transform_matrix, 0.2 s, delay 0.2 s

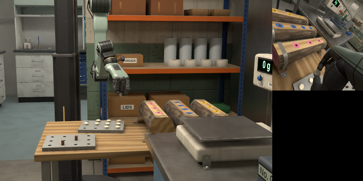R 217 -383 952, -1 0 -100, 56 -83 -1, 8, tips 22 36 129, 24 73 130, 8 53 78, -13 50 69. Base. Camera 294 -2102 1302, 0 98 -18, 100 0 1
matrix: 0.832 0.555 -0.010 0.217 0.555 -0.832 0.002 -0.383 -0.007 -0.007 -1.000 0.952; gripper: 0.008; thumb: 0.022 0.036 0.129; index: 0.024 0.073 0.130; middle: 0.008 0.053 0.078; ring: -0.013 0.050 0.069
base: 0.000 0.000 0.000

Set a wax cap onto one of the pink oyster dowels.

matrix: 0.831 0.557 -0.001 0.318 0.557 -0.831 0.000 -0.384 0.000 -0.001 -1.000 0.955; gripper: 0.003; thumb: 0.023 0.039 0.128; index: 0.025 0.070 0.129; ring: -0.013 0.050 0.070
